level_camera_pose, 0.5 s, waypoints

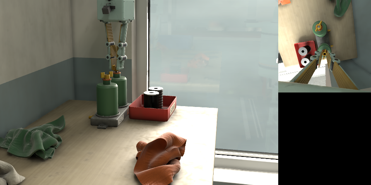R -88 236 1425, -1 100 0, -85 -1 53, 20. Base. Camera 436, 0 24 97, 100 0 0
R478559606499600500415499553020 B500500500

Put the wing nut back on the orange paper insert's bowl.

R478560606500600500482500598000
